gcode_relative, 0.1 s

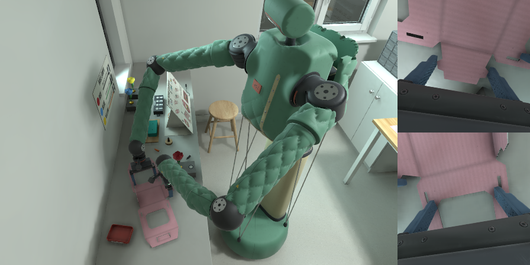R 695 -261 16, 5 35 -94, 99 -15 0, 110. L 610 -138 26, 0 0 -100, -15 -99 0, 96. Base. Camera 883 675 1244, -36 -62 -69, -86 51 -1

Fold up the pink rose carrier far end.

T1 G91 G1 X0.0 Y0.0 Z0.0 A0.0 B0.0 C0.0 S110.0
T2 G91 G1 X4.8 Y-0.5 Z4.7 A0.0 B0.0 C0.0 S93.0
